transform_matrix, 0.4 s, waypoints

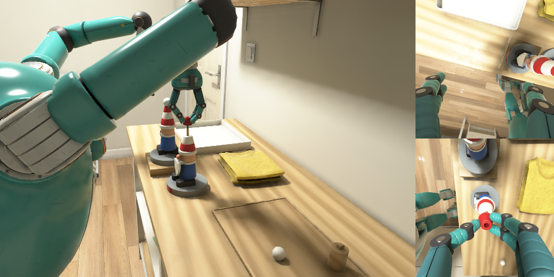R 440 41 235, 1 1 -100, 99 -14 1, 13, tips 0 -15 145, 12 16 146, -12 14 146. L 432 376 262, 0 0 -100, 0 -100 0, 126, tips 0 75 145, 12 -74 147, -12 -74 147. Base. Camera 43 -727 499, 49 80 -35, 86 -51 3
right matrix: 0.144 0.990 0.009 0.440 0.990 -0.144 0.007 0.041 0.009 0.007 -1.000 0.235; gripper: 0.013; thumb: 0.000 -0.015 0.145; index: 0.012 0.016 0.146; middle: -0.012 0.014 0.146
left matrix: 1.000 0.002 0.004 0.432 0.002 -1.000 0.000 0.376 0.004 0.000 -1.000 0.262; gripper: 0.126; thumb: 0.000 0.075 0.145; index: 0.012 -0.074 0.147; middle: -0.012 -0.074 0.147
base: 0.000 0.000 0.000

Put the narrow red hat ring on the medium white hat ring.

right matrix: 0.144 0.989 0.009 0.440 0.989 -0.145 0.009 0.041 0.010 0.007 -1.000 0.214; gripper: 0.000; thumb: 0.000 -0.009 0.143; index: 0.012 0.011 0.145; middle: -0.012 0.009 0.144
